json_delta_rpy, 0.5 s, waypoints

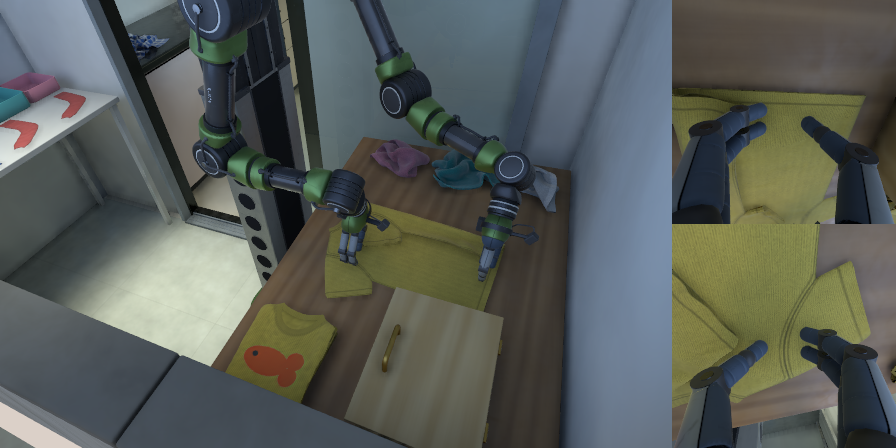R 283 -189 35, 0 -14 -99, 9 -99 14, 36, tips 0 -27 145, 12 26 147, -12 26 147. L 586 -105 38, 0 -14 -99, 0 -99 14, 38, tips 0 28 146, 12 -27 147, -12 -27 146. Base. Camera 632 -799 813, -39 61 -69, 87 48 -7

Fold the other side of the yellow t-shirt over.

{"right": {"position": {"x": 0.2, "y": -13.5, "z": 22.7}, "rotation": {"roll": -0.2, "pitch": 0.0, "yaw": 0.0}, "thumb": {"thumb_x": 0.0, "thumb_y": -0.1, "thumb_z": 0.0}, "index": {"index_x": 0.0, "index_y": -0.1, "index_z": -0.1}, "middle": {"middle_x": 0.0, "middle_y": -0.2, "middle_z": 0.0}}, "left": {"position": {"x": -1.9, "y": -13.5, "z": 22.1}, "thumb": {"thumb_x": 0.0, "thumb_y": 0.1, "thumb_z": 0.0}, "index": {"index_x": 0.0, "index_y": 0.2, "index_z": -0.1}, "middle": {"middle_x": 0.0, "middle_y": 0.4, "middle_z": -0.1}}}
